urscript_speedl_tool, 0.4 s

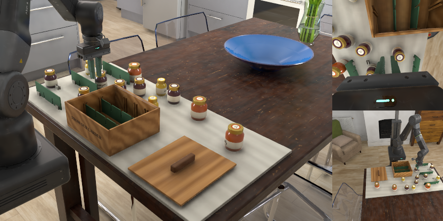R -246 563 1239, 0 100 0, -72 0 -69, 17. Base. Camera 697, 1 50 87, 100 -2 0

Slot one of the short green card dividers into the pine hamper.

speedl(in_tool([-0.225, -0.048, 0.000, 0.00, 0.00, 0.00]), a=5)
rq_move(216)
set_base([0.000, 0.000, 0.000])
